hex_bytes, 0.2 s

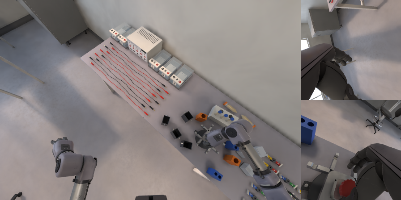R 385 783 29, 15 98 9, -84 17 -52, 64, tips 12 4 124, 24 82 126, 5 83 125, -11 41 66, -27 38 59. L -449 655 -41, -68 64 -36, 24 -27 -93, 96, tips 15 12 123, 26 -105 124, 5 -106 125, -16 -106 122, -40 -102 103. Base. Camera 917, 0 93 36, 100 0 0

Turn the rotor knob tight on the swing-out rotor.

86F8737E68008008007BB81F81E80C800800800800800800800800800800800800800800800800800800000800800800800800800800800800800800800800800800800800800
